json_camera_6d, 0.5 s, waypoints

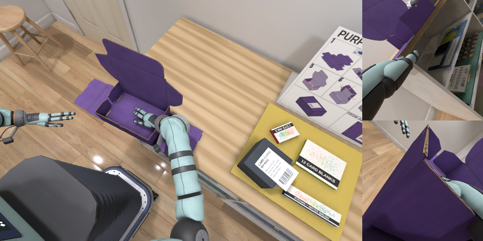R -125 23 703, -16 32 93, -73 -68 11, 24, tips 47 87 62, 22 120 82, 4 129 86. L -519 16 743, 29 28 92, -91 37 17, 25, tips 46 -87 63, 22 -121 81, 4 -129 86. Base. Camera 1440, 1 -38 -93
{"right": {"position": [-0.125, 0.023, 0.703], "rotation": [-0.667, 0.663, -0.340, -0.728, -0.677, 0.107], "gripper": 0.024, "thumb": [0.047, 0.087, 0.062], "index": [0.022, 0.120, 0.082], "middle": [0.004, 0.129, 0.086]}, "left": {"position": [-0.519, 0.016, 0.743], "rotation": [0.289, 0.887, -0.360, -0.914, 0.368, 0.172], "gripper": 0.025, "thumb": [0.046, -0.087, 0.063], "index": [0.022, -0.121, 0.081], "middle": [0.004, -0.129, 0.086]}, "base": [0.000, 0.000, 0.000]}

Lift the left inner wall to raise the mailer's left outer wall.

{"right": {"position": [-0.122, 0.027, 0.709], "rotation": [-0.654, 0.676, -0.341, -0.749, -0.641, 0.167], "gripper": 0.010, "thumb": [0.048, 0.087, 0.062], "index": [0.022, 0.120, 0.082], "middle": [0.002, 0.111, 0.101]}, "left": {"position": [-0.493, -0.020, 0.739], "rotation": [0.289, 0.887, -0.361, -0.914, 0.368, 0.172], "gripper": 0.026, "thumb": [0.046, -0.087, 0.063], "index": [0.022, -0.120, 0.082], "middle": [0.003, -0.128, 0.086]}, "base": [0.000, 0.000, 0.000]}
